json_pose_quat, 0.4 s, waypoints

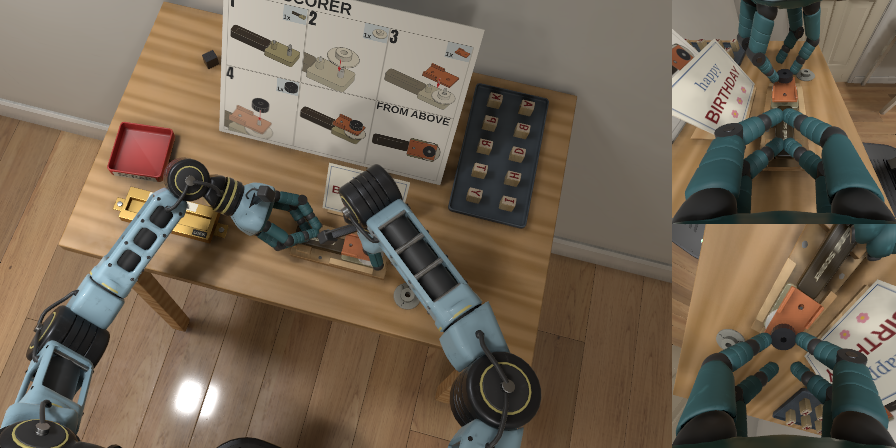R 564 -29 864, 8 -11 -99, 78 62 0, 23, tips 18 -20 131, 19 20 131, -19 15 130, -19 -14 130. L 542 93 855, 9 -88 -47, -99 -10 0, 0, tips 19 5 131, 19 -8 131, -19 -7 131, -19 6 130. Base. Camera 177 -91 1964, 33 12 -94, 35 -94 0
{"right": {"position": [0.564, -0.029, 0.864], "rotation": [0.062, 0.435, 0.898, -0.030], "gripper": 0.023, "thumb": [0.018, -0.020, 0.131], "index": [0.019, 0.020, 0.131], "middle": [-0.019, 0.015, 0.130], "ring": [-0.019, -0.014, 0.130]}, "left": {"position": [0.542, 0.093, 0.855], "rotation": [0.344, 0.635, -0.576, 0.383], "gripper": 0.000, "thumb": [0.019, 0.005, 0.131], "index": [0.019, -0.008, 0.131], "middle": [-0.019, -0.007, 0.131], "ring": [-0.019, 0.006, 0.130]}, "base": [0.000, 0.000, 0.000]}

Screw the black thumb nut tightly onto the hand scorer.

{"right": {"position": [0.559, -0.031, 0.864], "rotation": [0.056, 0.574, 0.816, -0.040], "gripper": 0.007, "thumb": [0.018, -0.006, 0.125], "index": [0.019, 0.000, 0.123], "middle": [-0.019, 0.000, 0.124], "ring": [-0.019, 0.002, 0.123]}, "left": {"position": [0.541, 0.093, 0.852], "rotation": [0.344, 0.636, -0.577, 0.380], "gripper": 0.001, "thumb": [0.019, 0.003, 0.129], "index": [0.019, -0.005, 0.129], "middle": [-0.019, -0.001, 0.129], "ring": [-0.019, 0.004, 0.128]}}
